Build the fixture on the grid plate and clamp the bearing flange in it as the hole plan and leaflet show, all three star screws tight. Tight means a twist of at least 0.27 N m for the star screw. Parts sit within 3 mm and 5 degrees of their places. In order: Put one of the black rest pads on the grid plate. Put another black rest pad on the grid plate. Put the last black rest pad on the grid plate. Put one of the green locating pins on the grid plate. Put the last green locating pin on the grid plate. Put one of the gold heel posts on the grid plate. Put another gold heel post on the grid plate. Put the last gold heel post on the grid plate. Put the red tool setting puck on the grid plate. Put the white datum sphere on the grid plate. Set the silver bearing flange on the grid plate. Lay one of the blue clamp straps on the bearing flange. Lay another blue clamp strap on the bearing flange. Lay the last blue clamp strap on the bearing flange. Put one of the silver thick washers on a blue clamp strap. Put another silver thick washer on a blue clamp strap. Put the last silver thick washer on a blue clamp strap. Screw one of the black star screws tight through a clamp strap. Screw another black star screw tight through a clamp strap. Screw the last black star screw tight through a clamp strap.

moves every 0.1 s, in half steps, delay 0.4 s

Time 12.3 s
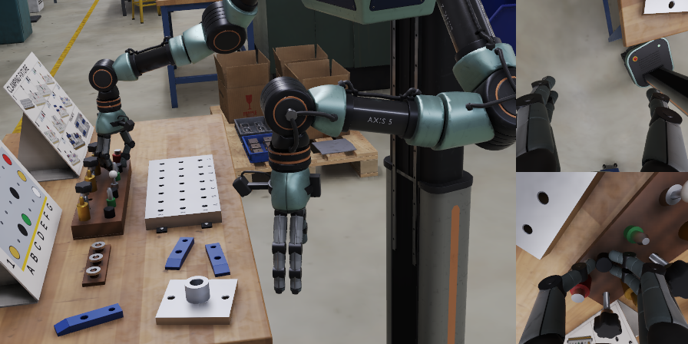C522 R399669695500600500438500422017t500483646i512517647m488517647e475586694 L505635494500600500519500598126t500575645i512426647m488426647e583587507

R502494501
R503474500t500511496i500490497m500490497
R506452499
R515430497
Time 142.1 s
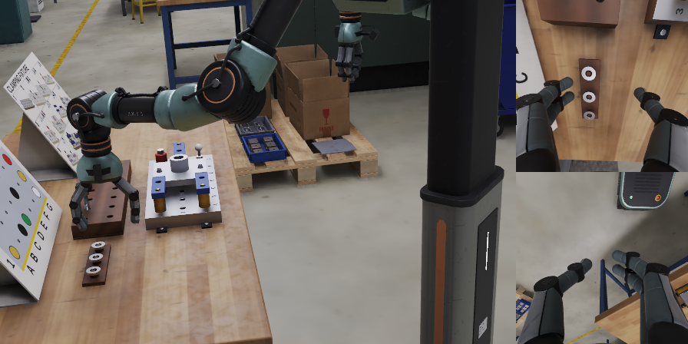C522 R556635753500600500446500416029t500477645i512522646m488522646e628587721 L410663593500600500599500511082t500554646i512455646m488455646e482589563

L499516489t500491490i500503497m500503497
Lt500489487i500503500m500503500
Lt500489490m500502500
Lt500492496i500501500m500501500
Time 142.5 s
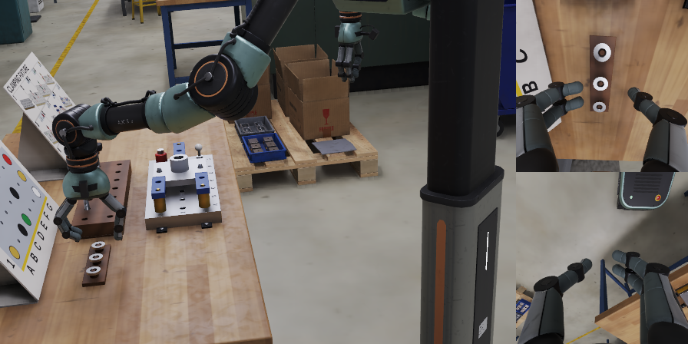C522 R556635753500600500446500416029t500477645i512522646m488522646e628587721 L406668585500600500599500511054t500542642i512471631m488471631e480587562

Lt500497503i500506498m500506498
Lt500502501i500501500m500501500
Lt500500497
Lt500499496i500498501m500498501
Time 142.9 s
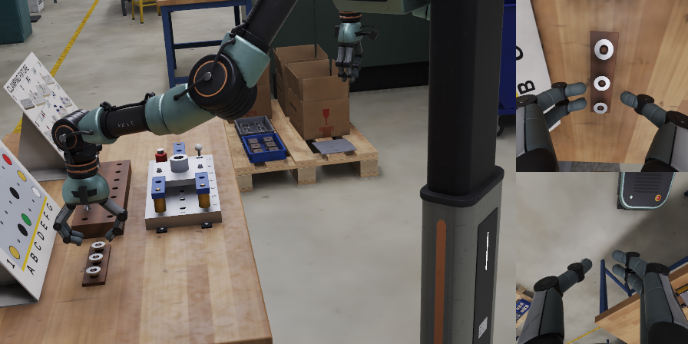C522 R556635753500600500446500416029t500477645i512522646m488522646e628587721 L406669585499600500599501511040t500530631i512473631m488473631e480587562

L501506498
L501522498t500498500
L501534498
L503534500
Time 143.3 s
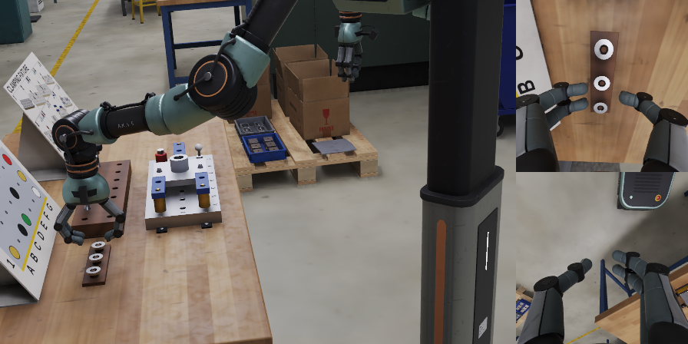C522 R556635753500600500446500416029t500477645i512522646m488522646e628587721 L406669585499600500599501511039t500530630i512474631m488474631e480587562

L503530500
L501522498
L503514500
hold
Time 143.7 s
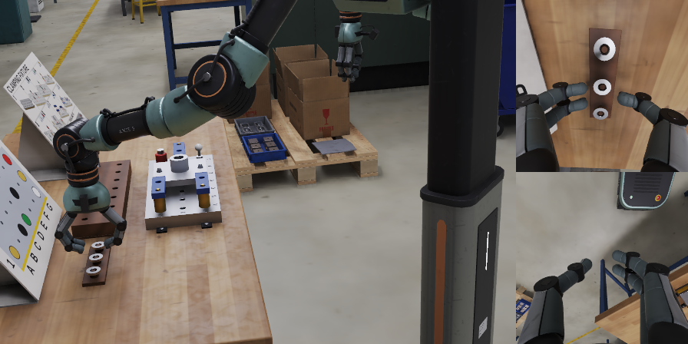C522 R556635753500600500446500416029t500477645i512522646m488522646e628587721 L406675585500600500599500511038t500528630i512474631m488474631e479588566

L501500498
hold
hold
Lt500495500i500505500m500505500
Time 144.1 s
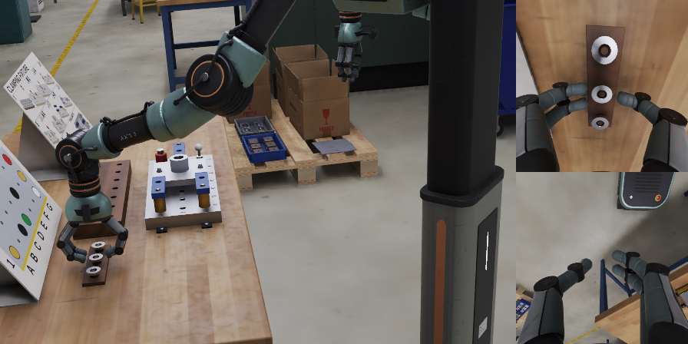C522 R556635753500600500446500416029t500477645i512522646m488522646e628587721 L406679585499600500599501511038t500528630i512474631m488474631e478588569

hold
Li500505500m500505500
Lt500497500i500505500m500505500
Li500505500m500505500
Lt500497500i500505500m500505500
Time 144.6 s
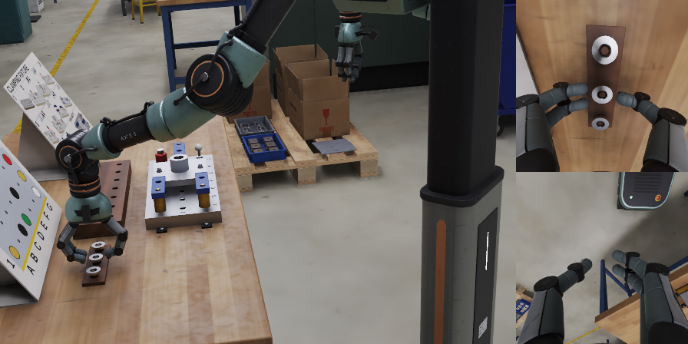C522 R556635753500600500446500416029t500477645i512522646m488522646e628587721 L406679585499600500599501511032t500525630i512477631m488477631e478588569

Lt500497500i500505500m500505500
Lt500496499i500505500m500505500
Lt500501499i500501500m500505500
Lt500499499i500501499m500501499
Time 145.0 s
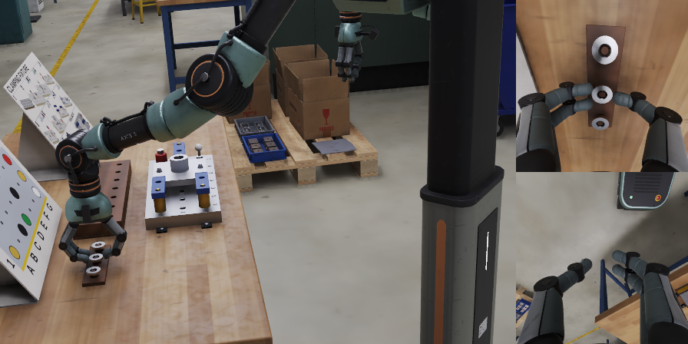C522 R556635753500600500446500416029t500477645i512522646m488522646e628587721 L406679585499600500599501511022t500522630i512483631m488483631e478588569

Lt500497498i500503498m500502498
Lt500497499i500502499m500500499
Lt500496499i500503499m500502499
hold
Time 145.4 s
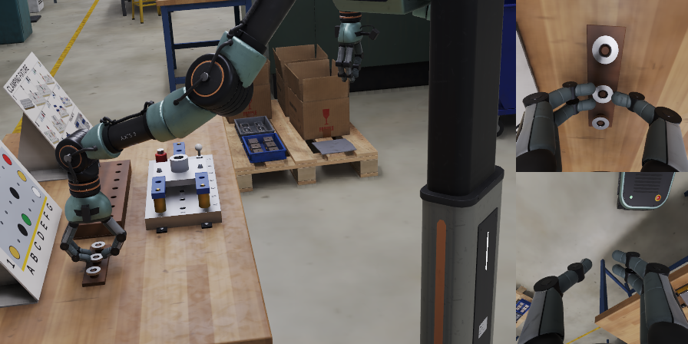C522 R556635753500600500446500416029t500477645i512522646m488522646e628587721 L406678584499600500599501511020t500522629i512484631m488486631e478588569

Li500504499
L503498500
L505486504
L511474512i500504498
L524462527
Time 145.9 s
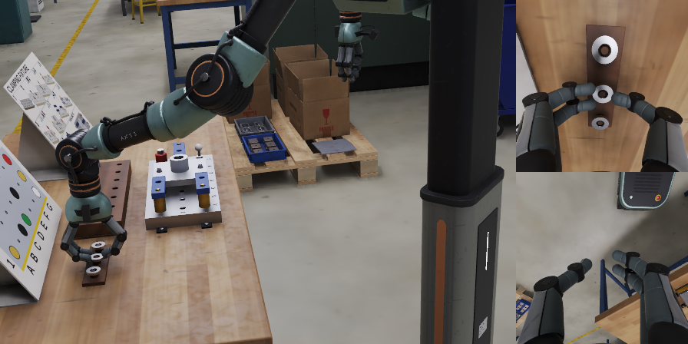C522 R556635753500600500446500416029t500477645i512522646m488522646e628587721 L406678585499600500599501511019t500521629i512484631m488485631e478588569

L537456543
L554454564t500496498m500503498
L566454581i500505497
L576456591
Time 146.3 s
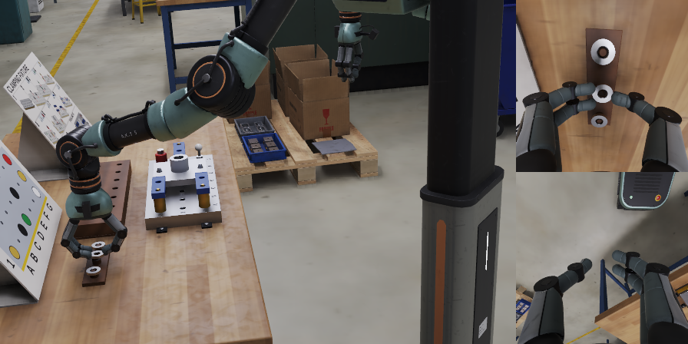C522 R556635753500600500446500416029t500477645i512522646m488522646e628587721 L408674587499600500599501511019t500521630i512484631m488485631e481589565

L576462594i500505498m500503499
L579466597
L577470595
L582474599
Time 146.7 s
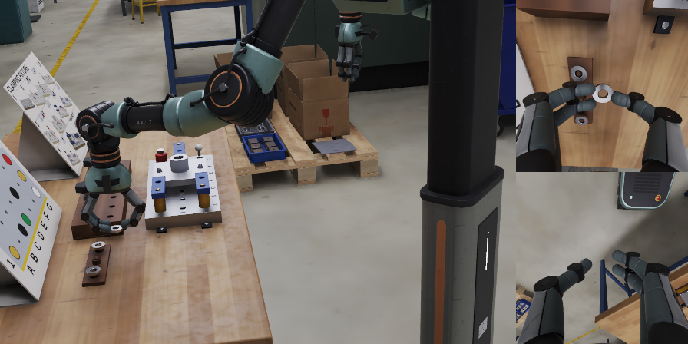C522 R556635753500600500446500416029t500477645i512522646m488522646e628587721 L421665603499600500599501511019t500521630i512484631m488485630e490594564

L579478597
L577484595
L569492586
L561502574
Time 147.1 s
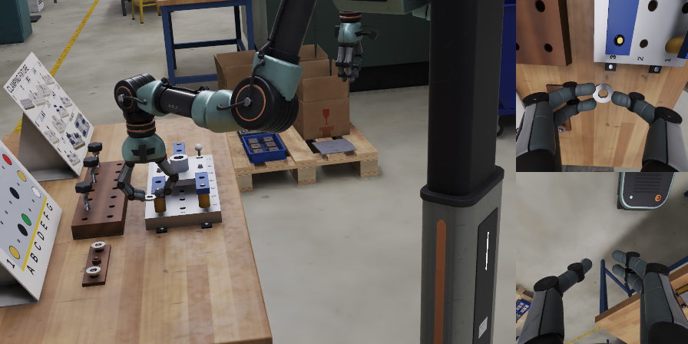C522 R556635753500600500446500416029t500477645i512522646m488522646e628587721 L435659621499600500599501511019t500521630i512484631m488485630e502601576

L549510560
L534518537
L519522521
L508514506
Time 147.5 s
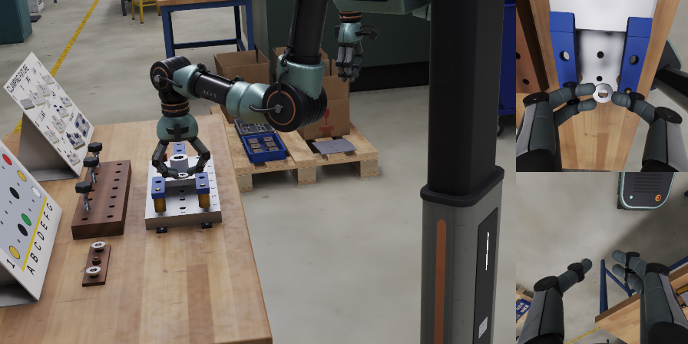C522 R556635753500600500446500416029t500477645i512522646m488522646e628587721 L451657641499600500599501511019t500521630i512484631m488486630e516605594

hold
hold
hold
hold
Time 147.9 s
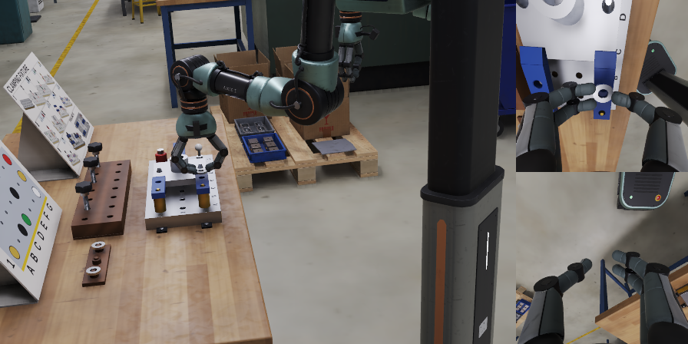C522 R556635753500600499446499416029t500477645i512522646m488522646e628587721 L457661649499600500599501511019t500521630i512484631m488486630e521604600

hold
L499498494
hold
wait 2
L501502498
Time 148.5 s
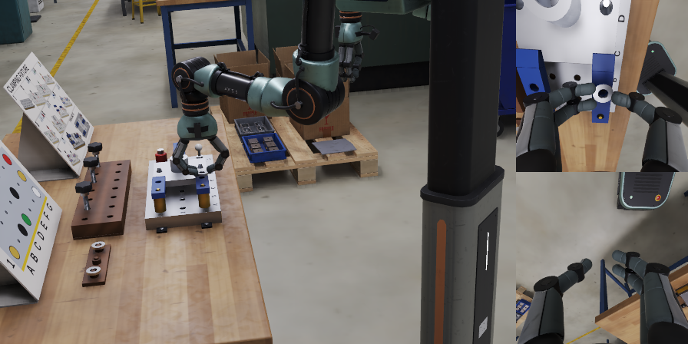C522 R556635753500600499446499416029t500477645i512522646m488522646e628587721 L457661648499600500599501511019t500521630i512484631m488486630e521604600

L501506498
L500510497
L500512497
L500508497
hold
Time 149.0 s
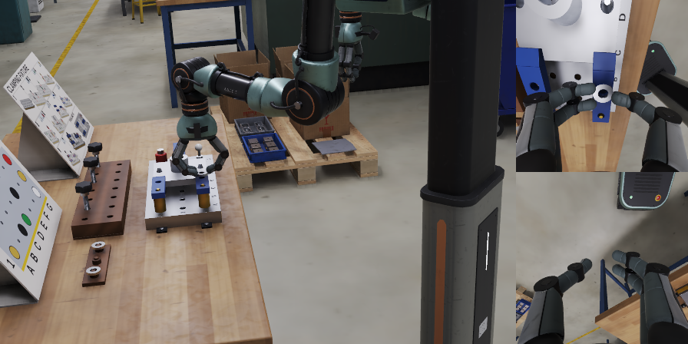C522 R556635753500600500446500416029t500477645i512522646m488522646e628587721 L457662648499600500599501511019t500521630i512484631m488486630e521604600

hold
hold
Lt500498500i500503499m500501500
Lt500499500i500501500m500500501
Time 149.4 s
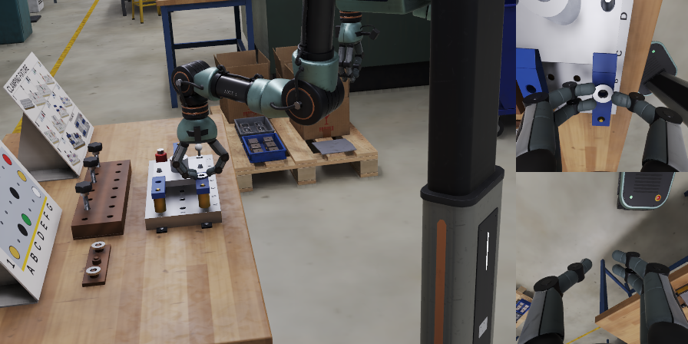C522 R556635753500600500446499416029t500477645i512522646m488522646e628587721 L457663648499600500599501511019t500521629i512484631m488485630e520604600

Lt500502500i500498500m500498500
Lt500503500i500497500m500497500
Lt500505501i500495500m500495500
L499496494t500508500i500490500m500490500
L494480485t500506500i500488500m500489500
L484466469t500503500i500492500
L465470438i500497500m500496500
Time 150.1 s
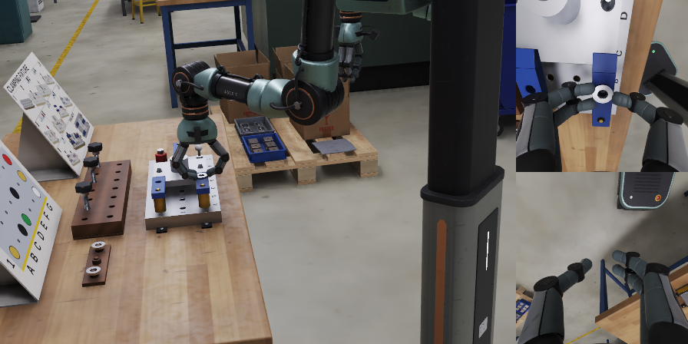C522 R556635753500600499446499416029t500477645i512522646m488522646e628587721 L457663648499600500599501511023t500523629i512482631m488484631e520604599

L444484409t500499500i500501500
L433496392
L429504387
L431512388
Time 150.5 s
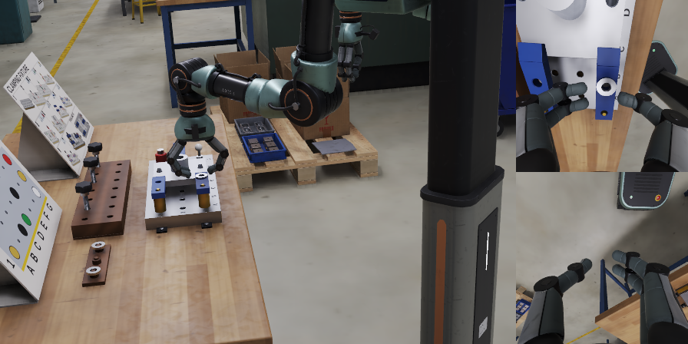C522 R556635753500600499446499416029t500477645i512522646m488522646e628587721 L453658642499600500599501511040t500529630i512472631m488473631e517605593

L431516391
L433520392
L434524391
L434528393
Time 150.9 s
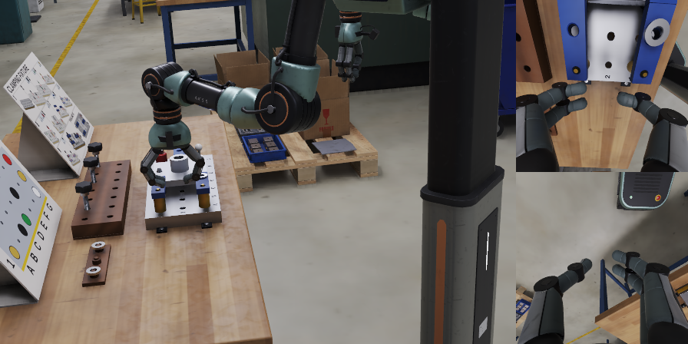C522 R556635753500600500446500416029t500477645i512522646m488522646e628587721 L440659622499600500599501511038t500528629i512473631m488473631e502601571

L434530393
L438534399
L441536404
L451538420
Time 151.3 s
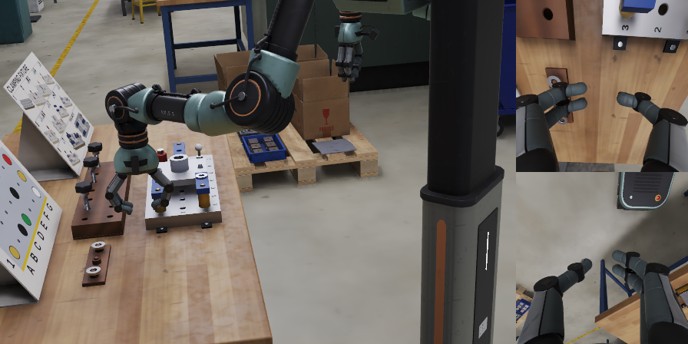C522 R556635753500600500446500416029t500477645i512522646m488522646e628587721 L426664599500600500599500511038t500528629i512473631m488473631e492592557

L463536440
L479534463
L489530478
L498518490
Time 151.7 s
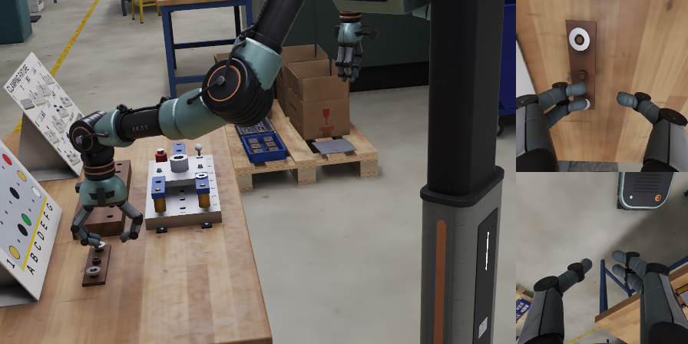C522 R556635753500600500446500416029t500477645i512522646m488522646e628587721 L412671578500600501599500511038t500528629i512473631m488473631e483587556

hold
hold
hold
hold
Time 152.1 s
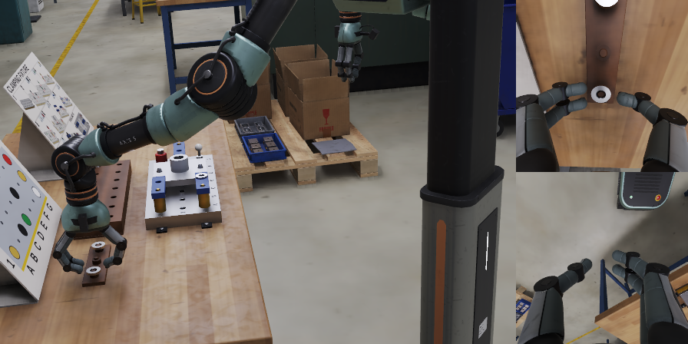C522 R556635753500600500446500416029t500477645i512522646m488522646e628587721 L408679571500600501599500511038t500528629i512473631m488473631e479586560

L501498498
Lt500495500i500505500m500505500
L501496498
Li500505500m500505500
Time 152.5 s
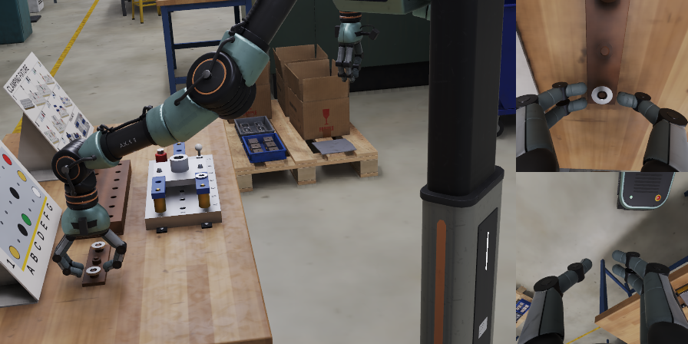C522 R556635753500600500446500416029t500477645i512522646m488522646e628587721 L408679571499600500599501511038t500528629i512473631m488473631e479586560

Lt500498500i500505500m500505500
Lt500498500i500505500m500505500
Lt500498500i500505500m500505500
Lt500497500i500505500m500505500
Lt500496500i500505500m500505500
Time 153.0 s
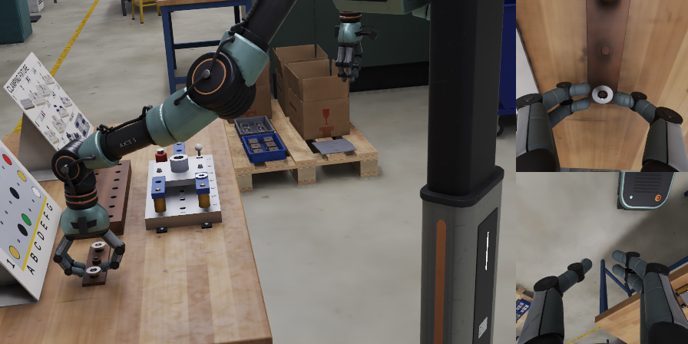C522 R556635753500600500446500416029t500477645i512522646m488522646e628587721 L408679571499600500599501511027t500523630i512479631m488479631e479586560

Lt500496500i500505500m500505500
Lt500501500i500501499m500505500
Lt500499499i500503498m500502499
Lt500497497i500504497m500503497
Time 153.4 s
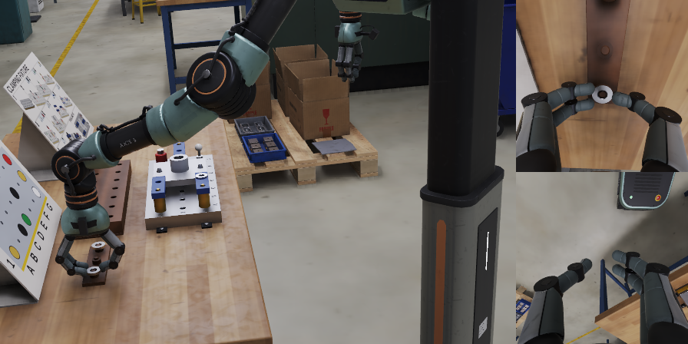C522 R556635753500600500446500416029t500477645i512522646m488522646e628587721 L408679571499600500599501511020t500521630i512483631m488484631e479586560

Lt500497498i500503498m500501498
hold
hold
hold
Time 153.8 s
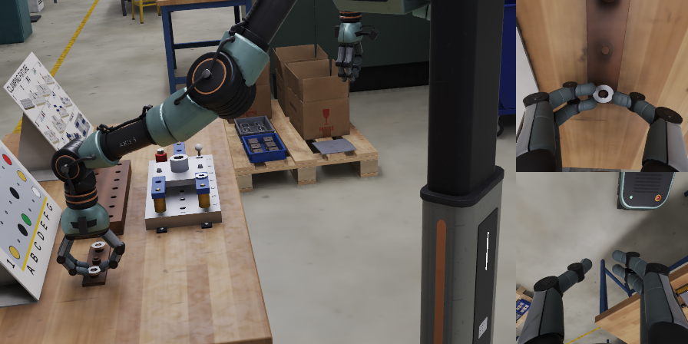C522 R556635753500600500446500416029t500477645i512522646m488522646e628587721 L408679571499600500599501511019t500521629i512484631m488486631e479586560

L503494502
L507484511
L510474526t500497499i500503499
L518468545
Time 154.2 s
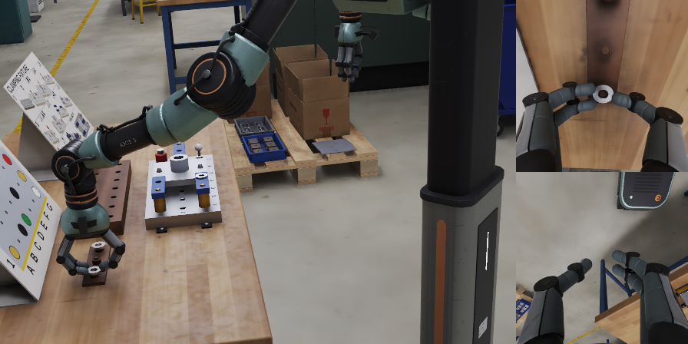C522 R556635753500600500446500416029t500477645i512522646m488522646e628587721 L408679571499600500599501511020t500521629i512484631m488485630e479586560

L524466566m500503499
L529464585t500495499i500504499m500504499
L534464599
L536466608t500495498m500504498
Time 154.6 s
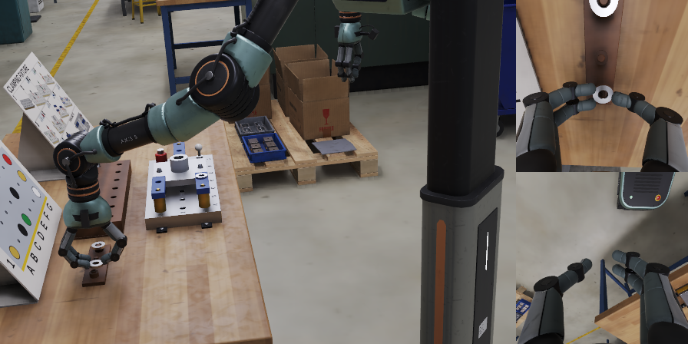C522 R556635753500600500446500416029t500477645i512522646m488522646e628587721 L409675576499600500599501511019t500521629i512484631m488485631e482587558

L538466612
L537468611
L540472614
L540474614
